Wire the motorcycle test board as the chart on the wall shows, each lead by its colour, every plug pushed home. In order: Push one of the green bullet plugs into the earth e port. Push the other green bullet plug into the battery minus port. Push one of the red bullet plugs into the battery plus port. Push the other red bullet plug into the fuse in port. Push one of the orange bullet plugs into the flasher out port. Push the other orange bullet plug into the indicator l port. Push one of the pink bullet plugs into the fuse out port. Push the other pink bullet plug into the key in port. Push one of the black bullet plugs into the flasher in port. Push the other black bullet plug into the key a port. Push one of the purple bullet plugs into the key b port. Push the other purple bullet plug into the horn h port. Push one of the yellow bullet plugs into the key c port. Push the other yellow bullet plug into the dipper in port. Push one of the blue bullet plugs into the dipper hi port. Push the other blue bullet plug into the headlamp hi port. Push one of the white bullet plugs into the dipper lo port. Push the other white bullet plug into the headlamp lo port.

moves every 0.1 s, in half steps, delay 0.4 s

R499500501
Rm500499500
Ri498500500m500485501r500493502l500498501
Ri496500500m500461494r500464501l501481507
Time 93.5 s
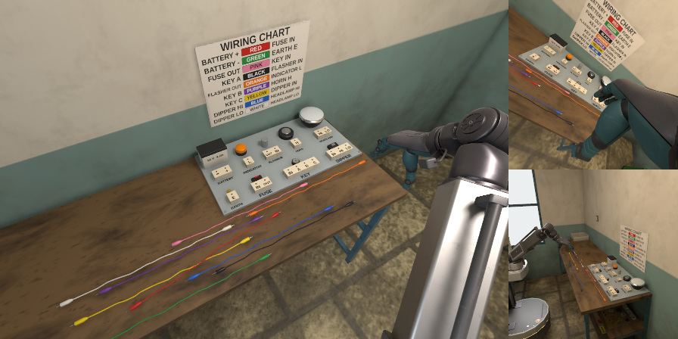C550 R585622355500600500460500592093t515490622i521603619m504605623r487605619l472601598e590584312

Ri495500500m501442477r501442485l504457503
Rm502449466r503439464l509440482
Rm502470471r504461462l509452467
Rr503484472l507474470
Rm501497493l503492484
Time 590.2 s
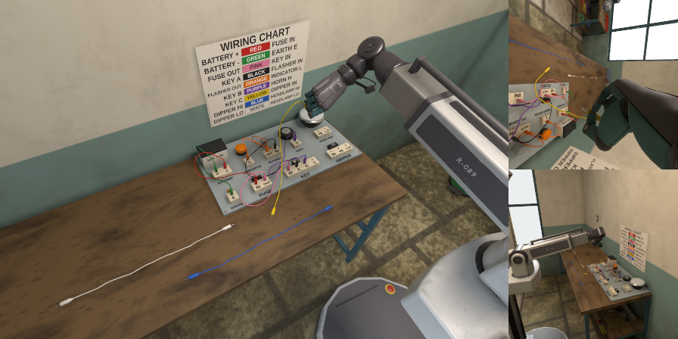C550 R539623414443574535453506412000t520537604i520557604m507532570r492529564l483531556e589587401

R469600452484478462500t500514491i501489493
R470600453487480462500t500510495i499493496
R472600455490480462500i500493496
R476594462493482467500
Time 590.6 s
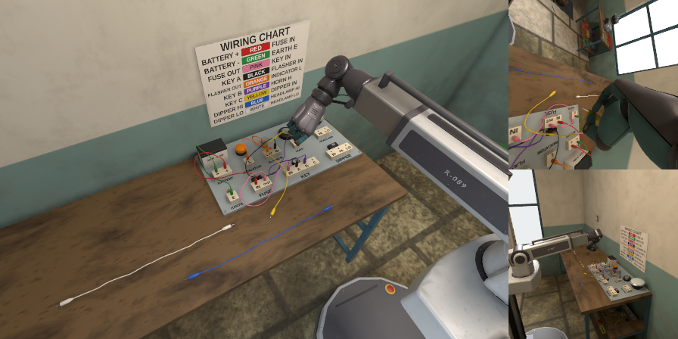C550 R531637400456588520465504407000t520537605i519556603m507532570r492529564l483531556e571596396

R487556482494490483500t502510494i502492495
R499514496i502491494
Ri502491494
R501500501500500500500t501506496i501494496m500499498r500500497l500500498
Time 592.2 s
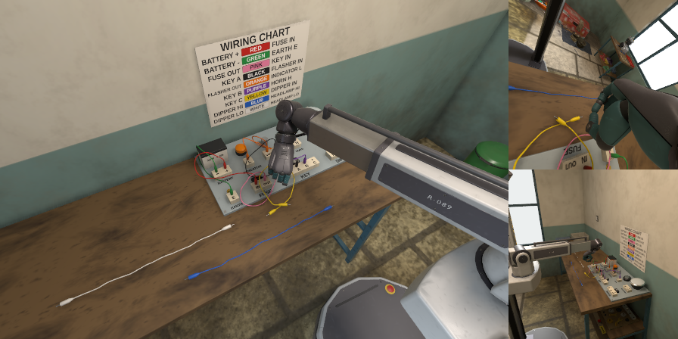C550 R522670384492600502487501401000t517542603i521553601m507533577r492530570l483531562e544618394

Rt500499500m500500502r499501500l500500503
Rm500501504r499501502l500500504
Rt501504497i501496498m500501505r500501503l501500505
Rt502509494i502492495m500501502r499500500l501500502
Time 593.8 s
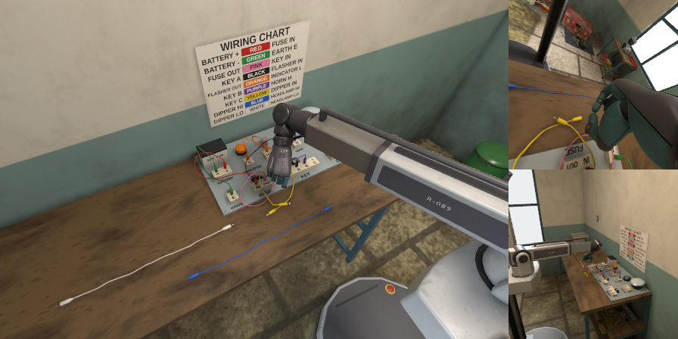C550 R521674384495600503490502401000t517538604i520556602m507533576r492530568l482531560e541621393

R493544499503500475500r500501502
R497528500503500483500t500501500
R499512501500500492500
R500502500500500497500
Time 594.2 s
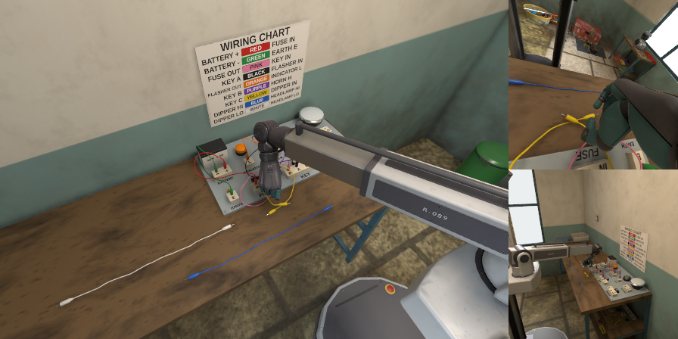C550 R519689383519598506496507400005t517530605i518566605m506536586r492531576l482531569e525634392

R501500501
hold
hold
hold
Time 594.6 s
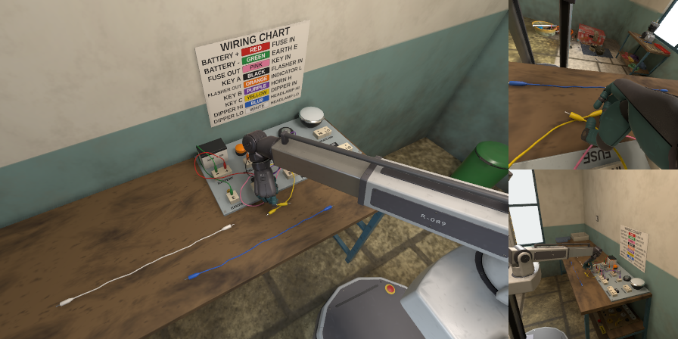C550 R518695383532594507497509400005t517531604i518566605m506536587r492532578l482532570e518642392

hold
hold
R501498501
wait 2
R518520501499496499500
R535544501497490497500
R533556501497492497500
R521556501497494497500
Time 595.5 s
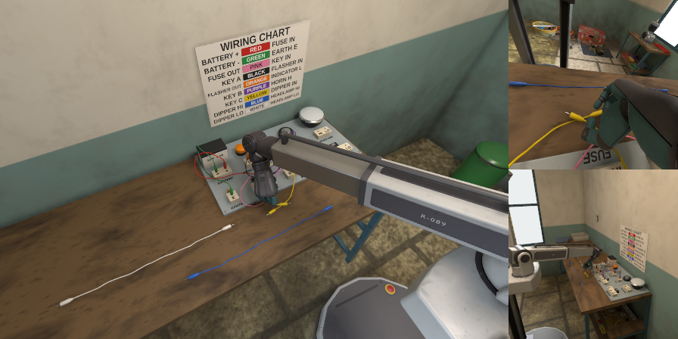C550 R518695383533594507497509400005t517531604i518566605m506536587r492532578l482532570e518642392

R511544500
R504526501
R501512501
Rt500501500i500499500
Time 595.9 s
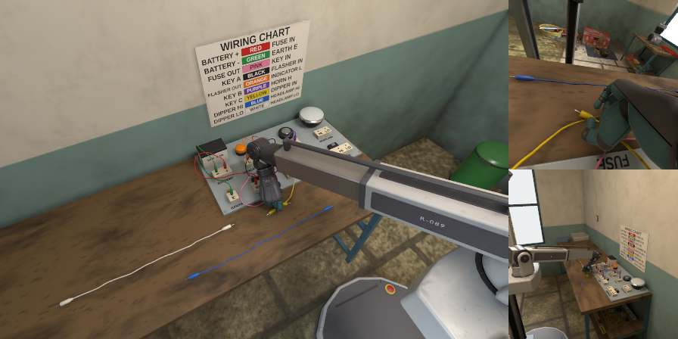C550 R523704383534594508502507400005t517531604i518566605m506536587r492532578l482532570e521649392

Rt500504499i501496499
hold
Ri501496499
R501506504501500499500t500502500i500496499
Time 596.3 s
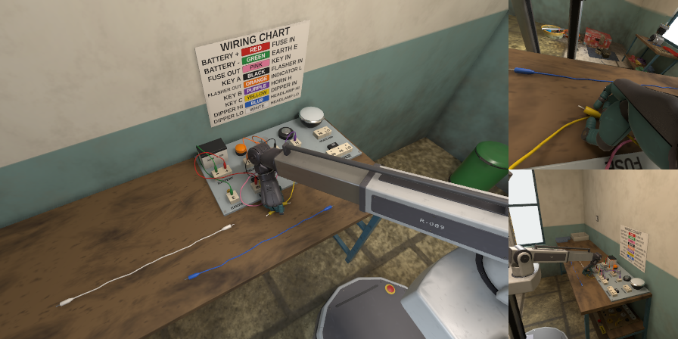C550 R524709382534594507503506400005t517531604i518566605m506536587r491531578l482532570e521655392

Ri500496499
Rt500502500i500496499
Rt500499500i500499500
Rt500501498i500498499m500499498r500499498l501500499
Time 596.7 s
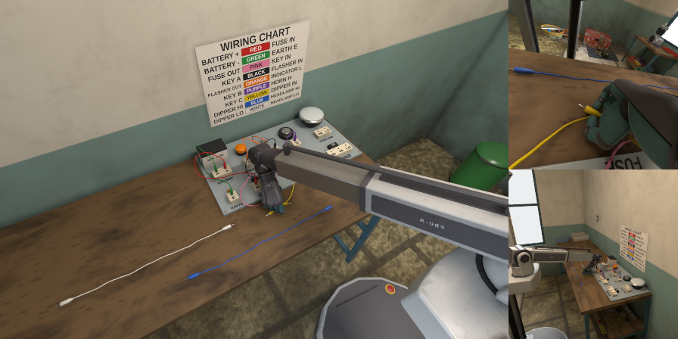C550 R524709382533594507503506400000t517535604i519562604m506536587r491531578l482532570e522655392

Rt501503497i501497498m500498496r500499496l501499496
Rm500498496l502499496
Rt501504499i501496498m500498496r500499496l502499496
Rt500504499m500498496r500499496l502500496
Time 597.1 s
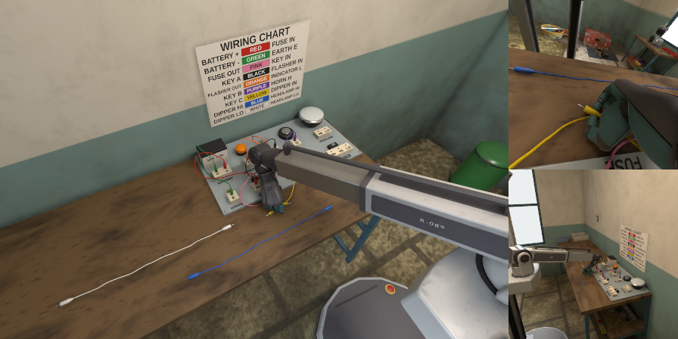C550 R524709382533594507504506400000t517535604i519559604m506536587r491531578l482532570e522655392

Ri501495498m500499496r500499496l501499496
Rm500499496r500499496l501499496
R501504501m501499496r500499496l500499496
Rm501499496r500499496
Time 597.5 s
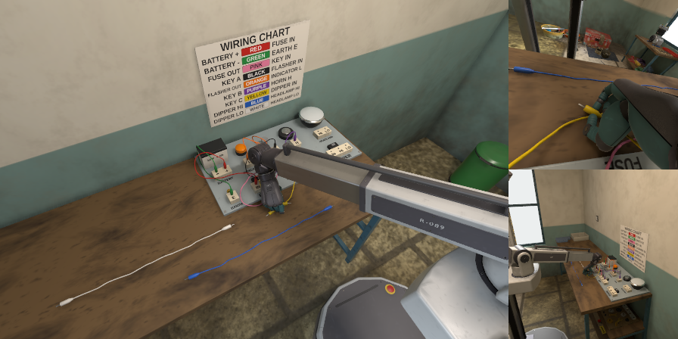C550 R524709382533594507504506400000t518536603i519558603m506534582r491530575l483531565e522655392

Rm500499496r500499496l500500498
Rm500499496r500500496l500501498
hold
Rm500500497r500500497
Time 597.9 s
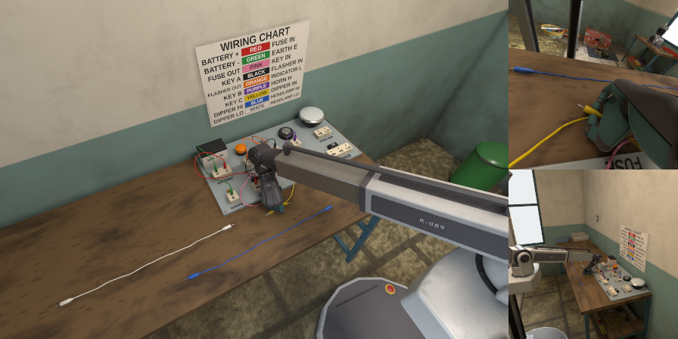C550 R524709382533594507504506400000t518537604i520558604m507532577r491529570l484530560e522655392

hold
Rm500501498r500501498
hold
hold
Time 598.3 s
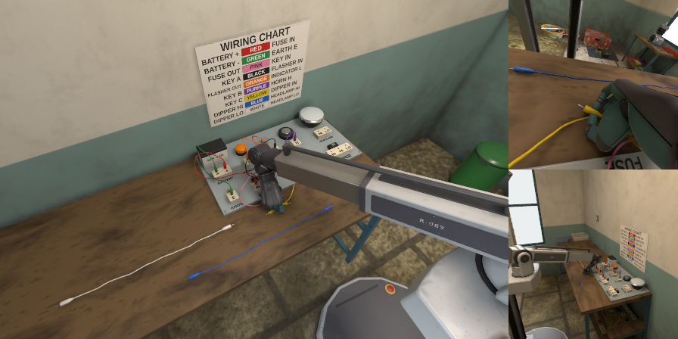C550 R524709382533594507503506400000t518537604i520558604m507531573r492528566l483531557e521655392

hold
Rt501505497i500494497r500501498
Rt501508495i501491495m500500501r500501499l501500502
Rt501510495i501490494l501500501
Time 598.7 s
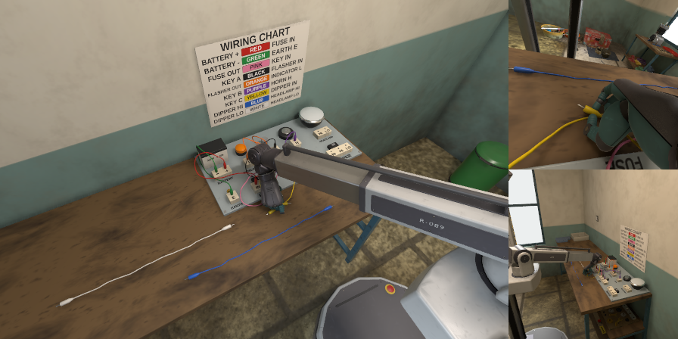C550 R524709382534594507503506400000t518537604i520558604m507532570r492528565l483531556e521655392

Ri502490494m500501500r500501499
Rt501510495i502490494m500500499
R501500501l500500501
R501492501
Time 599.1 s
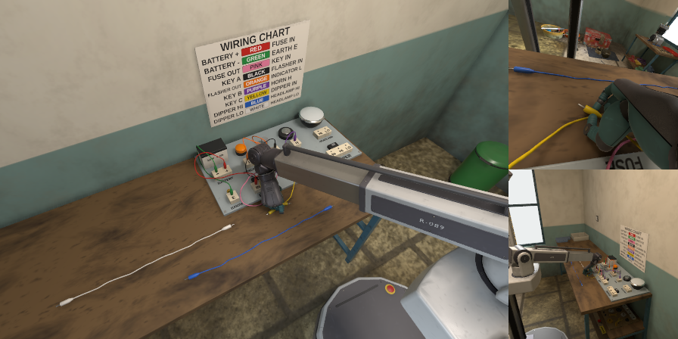C550 R524709382534594507503506400000t518537603i519558604m507532570r492528564l483531556e521655392

R500484503
R501474504501500501500t502509495i502492495
R504464504500502506500t501506497i501495497l501500500
R511446506499508516500t501504498i501495498
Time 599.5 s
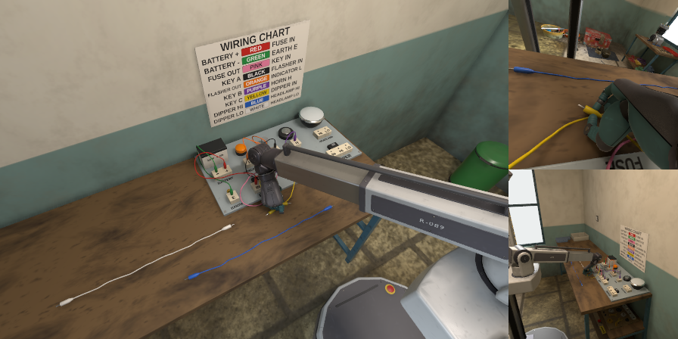C550 R524709382534594507503506400000t518537604i519557604m507532570r492529564l483531556e522655392

R518426510499512527500
R527408513499516538500
R533396518499520544500
R538392521502520544500t501506497i501493496
